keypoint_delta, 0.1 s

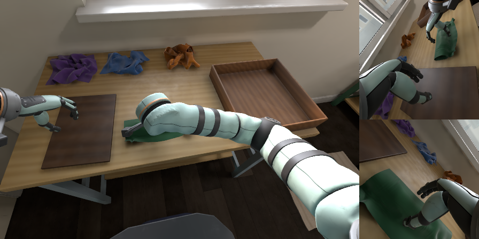R -65 458 284, 1 100 0, -22 0 98, 60, tips 13 3 105, 18 75 105, 3 76 105. L -286 376 225, 0 100 0, -57 0 -82, 36, tips 13 -15 105, 18 -63 105, 3 -64 105. Base. Camera 488, 4 84 54, 100 -5 0

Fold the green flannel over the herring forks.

R500505500501500495499500504t500499500i500501500m500499500 L500500500503501503498500496t500500500i500500500m500500500
